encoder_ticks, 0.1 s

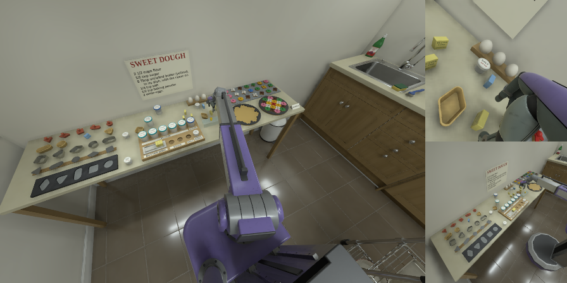R joints 22 84 230 16 -50 -28, 816 -255 68, 0 0 -100, 100 -2 0, 34, tips 15 11 122, 15 84 123, 6 36 87, -8 31 78, -18 32 70. Torso joints 700. Base. Camera 22 137 811, 53 -27 -80, -45 -89 0
2301,3007,230,2233,1475,1733,34,15,11,122,15,84,123,6,36,87,-8,31,78,-18,32,70,700,0,0,2048

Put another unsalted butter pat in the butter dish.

2302,2982,235,2249,1496,1712,23,15,20,122,15,75,123,7,36,87,-8,31,78,-18,33,70,700,0,0,2048
